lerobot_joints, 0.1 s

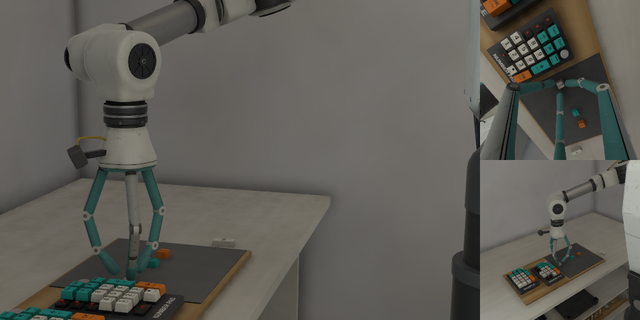R joints 79 33 -101 91 -101 72 -59, 495 -76 40, 0 1 -100, 49 -87 0, 25, tips 0 -19 199, 16 10 199, -16 9 199. Torso joints 396. Base. Camera 138 891 399, 20 -96 -20, -98 -20 1
{"j1.pos": 78.6, "j2.pos": 33.0, "j3.pos": -101.1, "j4.pos": 91.0, "j5.pos": -101.5, "j6.pos": 72.3, "j7.pos": -58.8, "grip.pos": 14, "thumb_x.pos": 0.0, "thumb_y.pos": -19.2, "thumb_z.pos": 199.1, "index_x.pos": 16.3, "index_y.pos": 9.8, "index_z.pos": 199.3, "middle_x.pos": -16.4, "middle_y.pos": 9.4, "middle_z.pos": 199.3, "t1.pos": 395.7, "forward.pos": 0.0, "left.pos": 0.0, "turn_left.pos": 0.0}

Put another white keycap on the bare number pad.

{"j1.pos": 78.3, "j2.pos": 32.5, "j3.pos": -101.4, "j4.pos": 90.3, "j5.pos": -101.9, "j6.pos": 72.2, "j7.pos": -58.2, "grip.pos": 15, "thumb_x.pos": 0.0, "thumb_y.pos": -19.3, "thumb_z.pos": 199.1, "index_x.pos": 16.7, "index_y.pos": 10.0, "index_z.pos": 198.8, "middle_x.pos": -16.6, "middle_y.pos": 9.7, "middle_z.pos": 199.4, "t1.pos": 395.7, "forward.pos": 0.0, "left.pos": 0.0, "turn_left.pos": 0.0}
